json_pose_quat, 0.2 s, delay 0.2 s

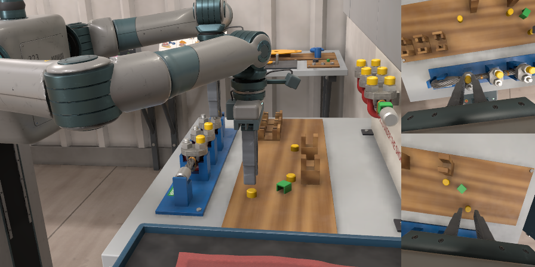R 667 -142 52, -1 0 -100, 6 -100 0, 35. L 530 122 109, 0 0 -100, 6 -100 0, 20. Camera 818 -1006 447, -27 91 -33, 96 26 -6
{"right": {"position": [0.667, -0.142, 0.052], "rotation": [0.000, 1.000, 0.029, -0.003], "gripper": 0.035}, "left": {"position": [0.530, 0.122, 0.109], "rotation": [0.001, 1.000, 0.028, 0.001], "gripper": 0.020}}

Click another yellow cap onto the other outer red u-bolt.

{"right": {"position": [0.667, -0.142, 0.045], "rotation": [0.001, 1.000, 0.029, -0.001]}, "left": {"position": [0.529, 0.122, 0.109], "gripper": 0.000}}
